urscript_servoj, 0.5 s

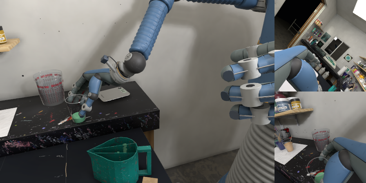R joints 101 13 39 72 53 61 -7, 961 -264 74, 64 12 -76, 26 -96 7, 100, tips 26 11 198, 37 137 200, 7 138 200, -22 138 193. L joints 142 56 19 143 -9 64 22, 659 261 363, 70 -66 -27, -70 -71 -6, 154, tips 26 17 196, 37 -167 199, 7 -168 200, -22 -169 194. Torso joints 317. Camera 934 532 477, -26 -87 -42, -95 30 -3
servoj([1.7593, 0.2235, 0.6817, 1.2615, 0.9262, 1.0630, -0.1160]) # right
rq_move(88) # right
set_thumb([0.026, 0.011, 0.198]) # right
set_index([0.037, 0.137, 0.200]) # right
set_middle([0.007, 0.138, 0.200]) # right
set_ring([-0.022, 0.138, 0.193]) # right
servoj([2.4868, 0.9703, 0.3237, 2.4946, -0.1515, 1.1089, 0.3902]) # left
rq_move(0) # left
set_thumb([0.026, 0.017, 0.196]) # left
set_index([0.037, -0.167, 0.199]) # left
set_middle([0.007, -0.168, 0.200]) # left
set_ring([-0.022, -0.169, 0.194]) # left
set_torso([0.317])

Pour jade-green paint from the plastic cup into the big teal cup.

servoj([1.8871, 0.3091, 0.6530, 1.5512, 0.8850, 1.1801, 0.0142]) # right
set_ring([-0.022, 0.138, 0.194]) # right
